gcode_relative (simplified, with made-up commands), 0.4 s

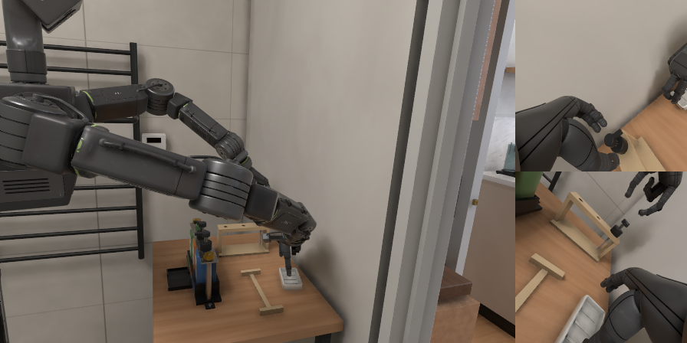R 632 -105 56, 9 3 -100, 38 92 6, 81, tips 13 -10 103, 20 89 104, 5 90 105, -8 34 55, -18 33 50. L 631 86 181, -2 0 -100, -99 16 2, 38, tips 13 -14 104, 20 -64 105, 5 -65 105, -8 -34 55, -18 -32 50. Base. Camera 156 -821 517, 45 86 -23, 89 -45 4

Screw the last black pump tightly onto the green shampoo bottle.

T1 G91 G1 X0.1 Y-0.4 Z-0.1
T2 G91 G1 X9.7 Y3.4 Z-10.4 A-0.2 B0.0 C6.7 S37.6
